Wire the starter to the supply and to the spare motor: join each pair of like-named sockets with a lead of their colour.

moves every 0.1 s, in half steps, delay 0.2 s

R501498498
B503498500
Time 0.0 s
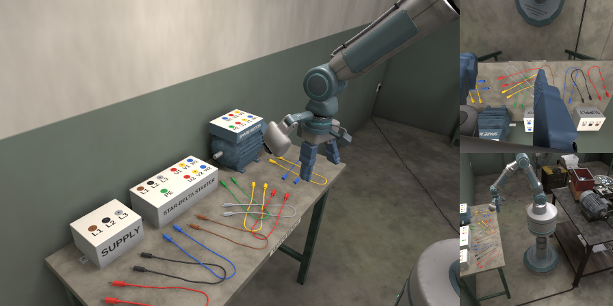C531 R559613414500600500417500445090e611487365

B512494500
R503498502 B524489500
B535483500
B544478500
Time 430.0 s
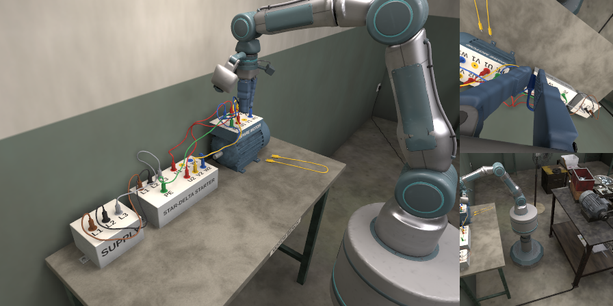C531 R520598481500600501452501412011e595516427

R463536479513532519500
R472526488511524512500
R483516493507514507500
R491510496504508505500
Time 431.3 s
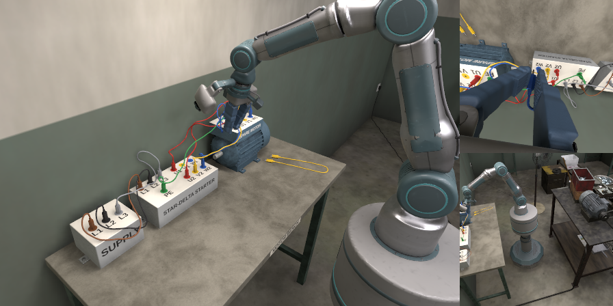C531 R508612474484597519424500435011e596514420

R484528484515512513500
R482522495516512511500
R476516503516510511500
R463510515516510511500
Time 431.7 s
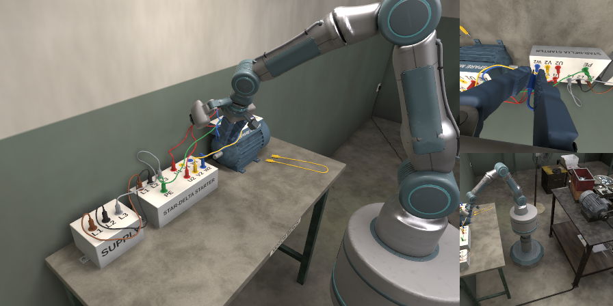C531 R504620471478592532418500443011e594514417

R452508530518508513500
R440504551518506513500
R434500566516504511500
R433502575510502507500
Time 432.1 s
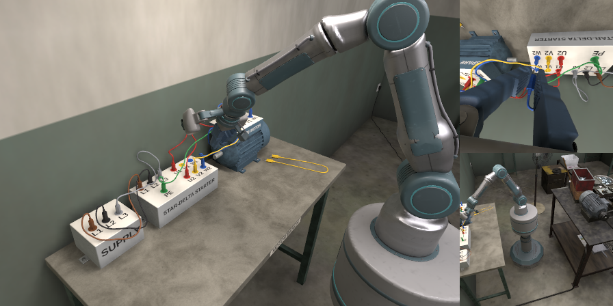C531 R496624474474585545414500449011e587517418

R437506573505500503500
R447510563
R461512549
R476508532502500501500
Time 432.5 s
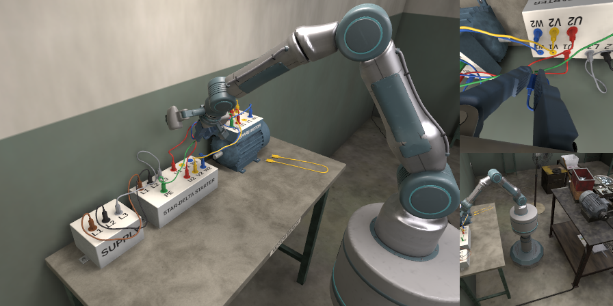C531 R481625489471580552413500451011e576525424

R487504518
hold
R502498501
hold
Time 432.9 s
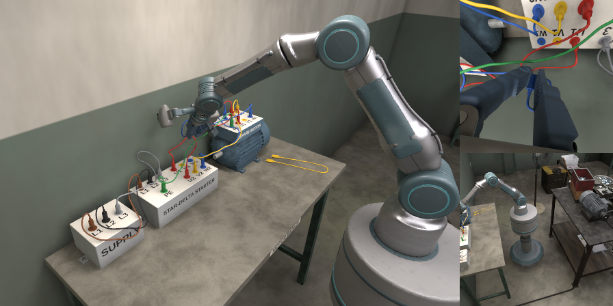C531 R475628497471580552413500451011e570530429

hold
R518488488
R535478474
R556468458
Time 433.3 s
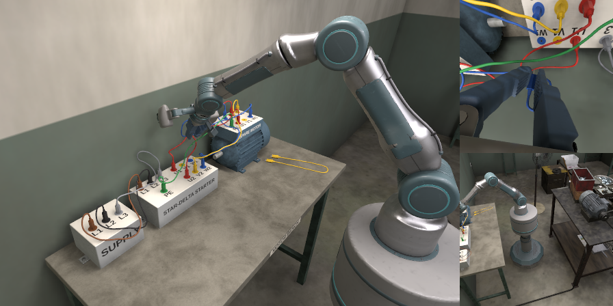C531 R475628497471580552413500451011e570530429

R568470448
R573480441
R567492435
R549500429
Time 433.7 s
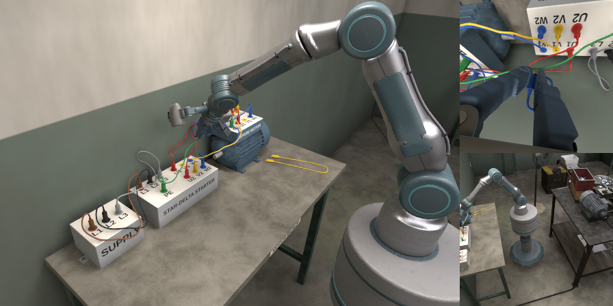C531 R486622488470579553413500451011e579522423

R524504427
R487510442
R454514465
R433512505
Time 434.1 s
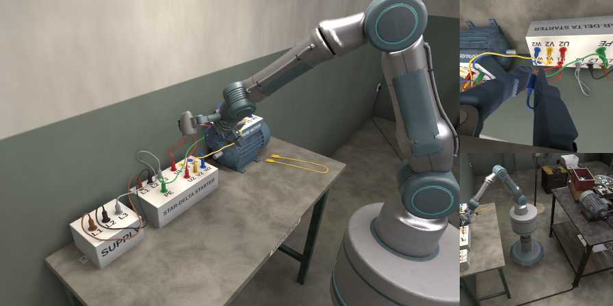C531 R494623473470579553413500451011e587516416

R428504540
R433506558
R439512563
R452516555
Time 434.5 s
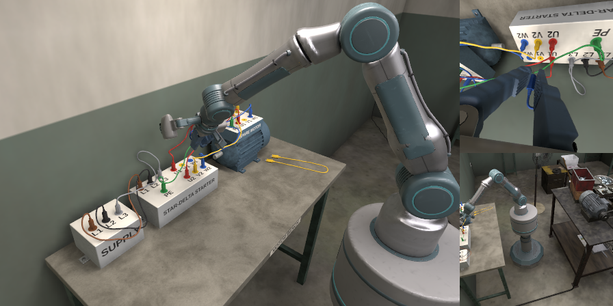C531 R479626476471580552413501451011e577522418

R468516543
R482512529
R493506517
R499500509
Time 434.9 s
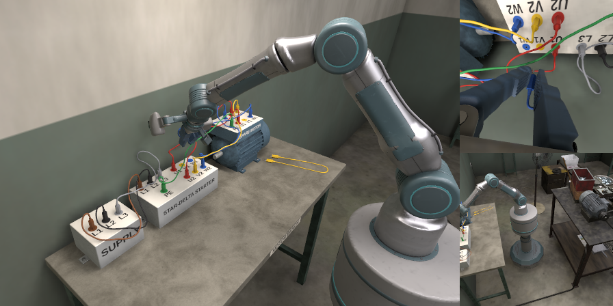C531 R470630487471580552413500451011e567531424

hold
hold
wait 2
R503508507500498503500
R504520515499498504500
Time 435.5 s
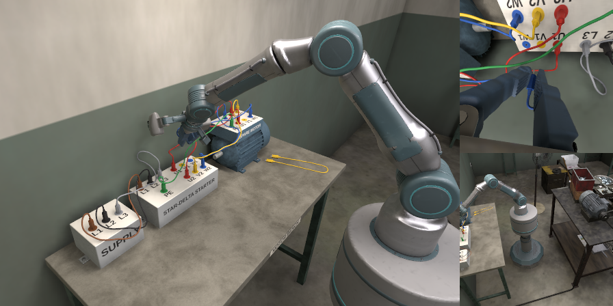C531 R469631489471580552413500451011e566532426

R506532526498496506500
R505538531498496506500
R514544529
R520546524499500502500
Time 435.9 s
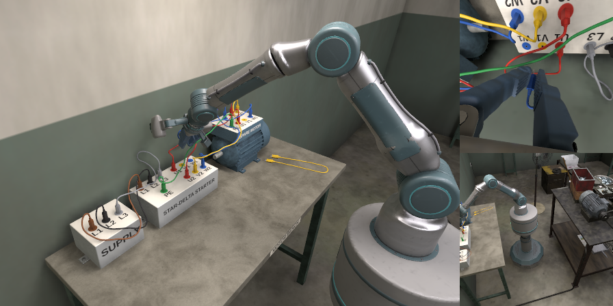C531 R469635492468579551414498450011e565534428

R522538518
R516530511
R511520505
R508512503
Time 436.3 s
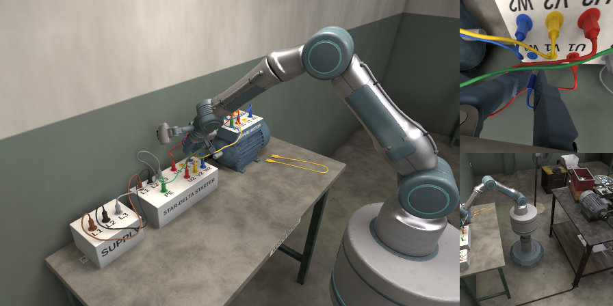C531 R472645497466579550414496449011e564537433

hold
hold
hold
hold
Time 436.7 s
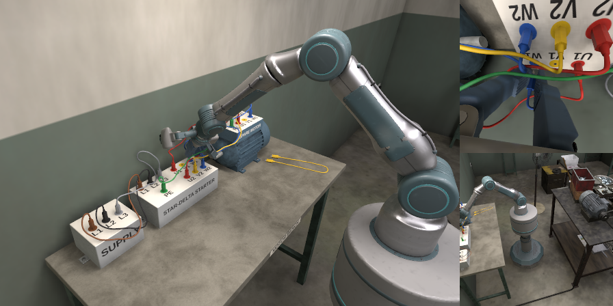C531 R473648498466579551414496449011e563538434

hold
R503502500501500498500
R502508501
R502512501501500498500
R503510500
R504510498
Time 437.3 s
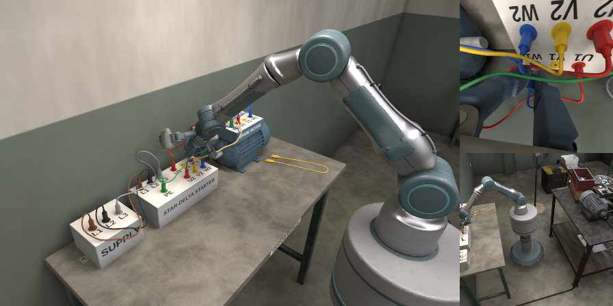C531 R473649498467579551414497449011e562539434

R504508498
R503510500
R503508500
R503504500
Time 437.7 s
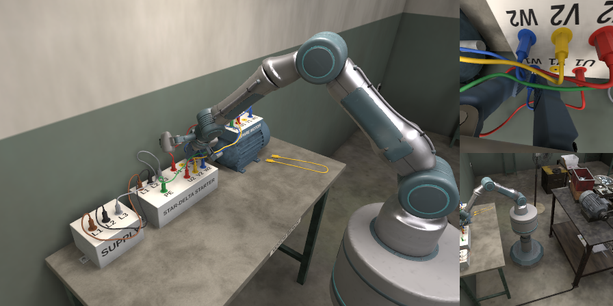C531 R473652498467580551414498449011e561540434

hold
R503500500
hold
hold
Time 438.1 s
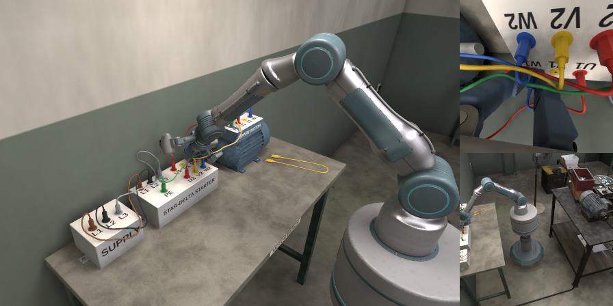C531 R473653498467580551414498449011e560541434

R503500500
R503502500
R503504500
hold
hold
R503502500
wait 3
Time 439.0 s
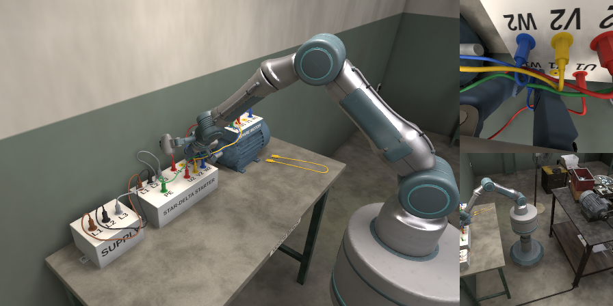C531 R473654498467580551414498449011e560541435

R503498500
R503498500500500500510
R503496500500500500508
hold
hold
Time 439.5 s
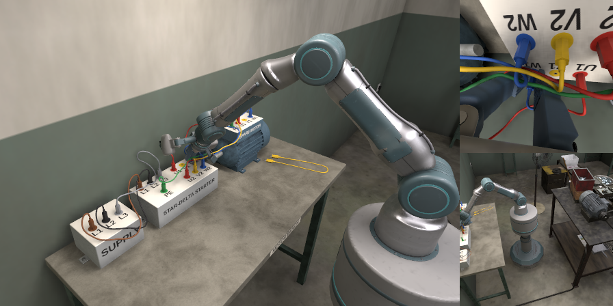C531 R473654498467580551414498449011e560541435

R503496500
R498488506
R491482513501500498500
R491482516502500497500
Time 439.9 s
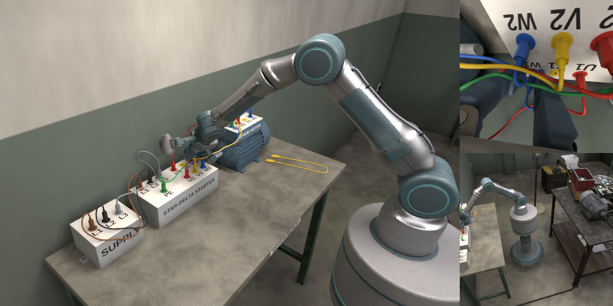C531 R473654498468580551414498449019e560541435

R495488514
hold
hold
R503496500
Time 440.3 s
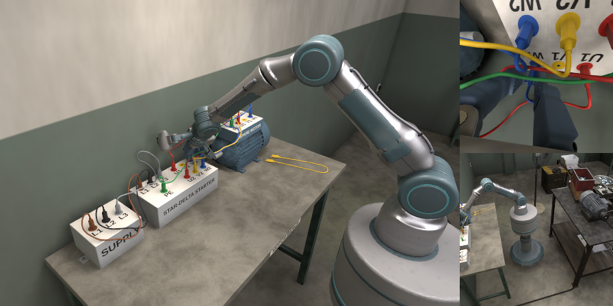C531 R471651501469580552414500449019e560542435

R502496501502500501481
hold
hold
hold
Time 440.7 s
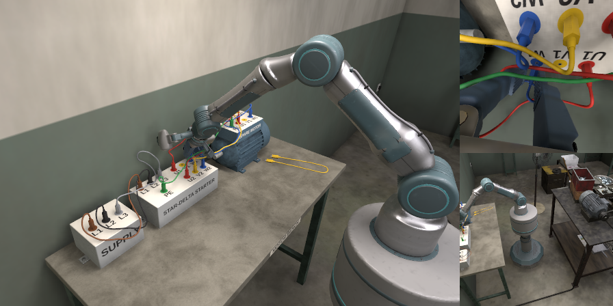C531 R471651502469580552414500449017e560542436

hold
hold
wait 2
R504504501497500500500
R503510502496500502500
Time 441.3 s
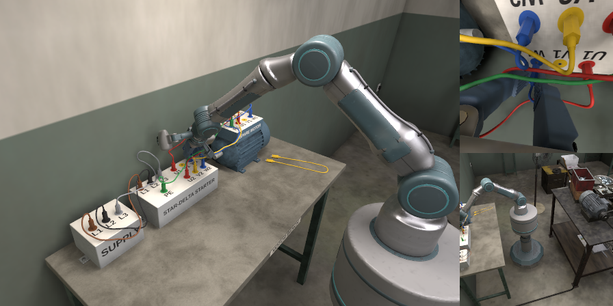C531 R471651502469579552414500449011e560542436

R503516502496500502500
R503518500
R503526500
R504528498
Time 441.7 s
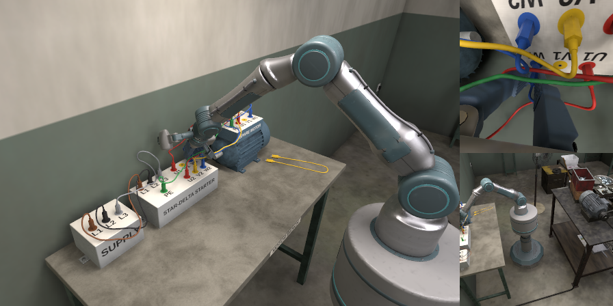C531 R471652502467580550414497449011e560543436

R504528498
R504526498
R503516500
R504506501
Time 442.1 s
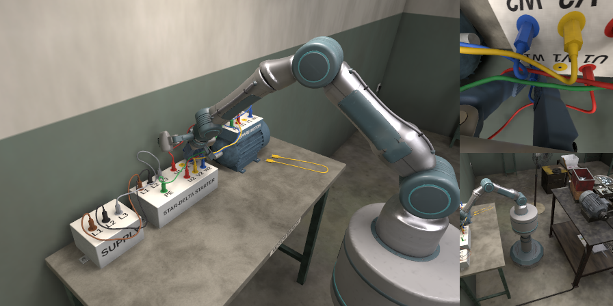C531 R471653502467579551414497449011e559543437

R504500501
R503498502
R502496501
hold
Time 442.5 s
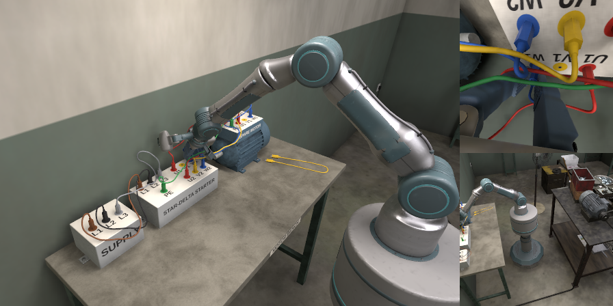C531 R471653502468580550414498449011e559543437

hold
R503496500
hold
hold
hold
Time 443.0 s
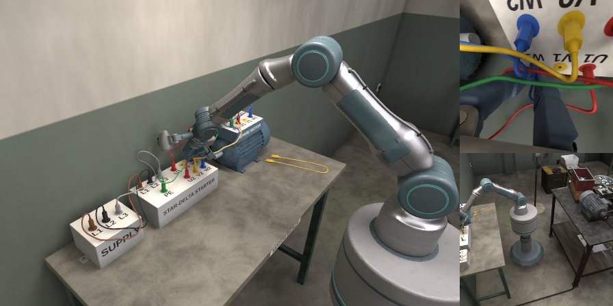C531 R471653502468580550414497449011e559543437

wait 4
R503496500500500500510
R503496500500500500507
hold
hold
hold
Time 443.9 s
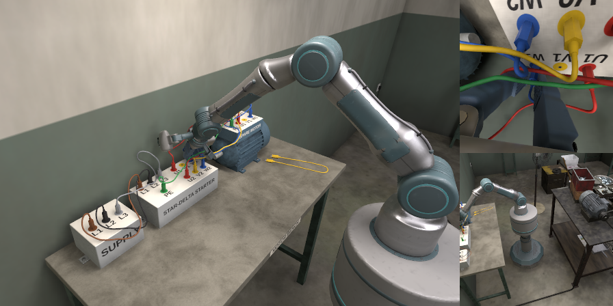C531 R471653502468580550414497449018e560543437

R505492496
R505486493
R509476487
R513466482
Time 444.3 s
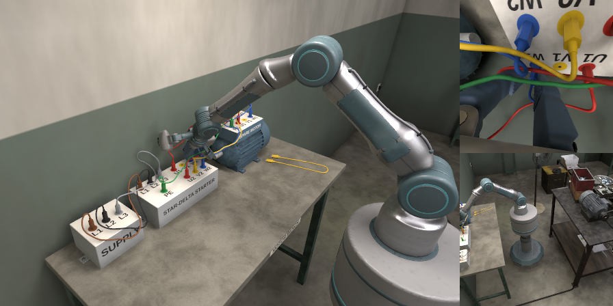C531 R471652502468581550414498449018e560543436

R517454475
R520446475
R519432477
R516420480
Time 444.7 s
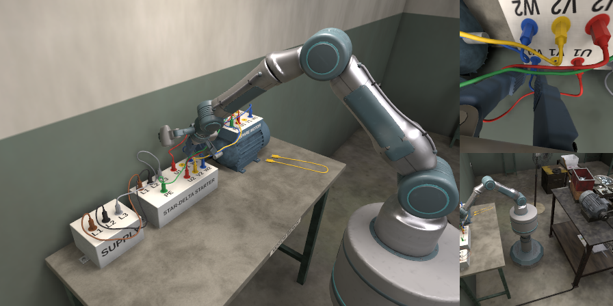C531 R473645498468580550414497449018e563538433

R510404485
R507400490500500500500
R505406496
R504426498
